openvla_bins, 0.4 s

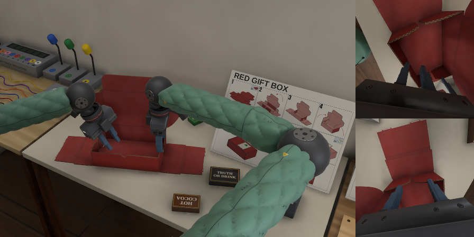R -57 79 1333, 0 80 59, -12 59 -80, 64. L -219 80 1305, 36 71 60, 61 -67 42, 28. Base. Camera 948, -1 -80 -60

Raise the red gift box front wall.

128 128 128 128 128 128 148 111 117 143 188 156 209 71 128 128 128
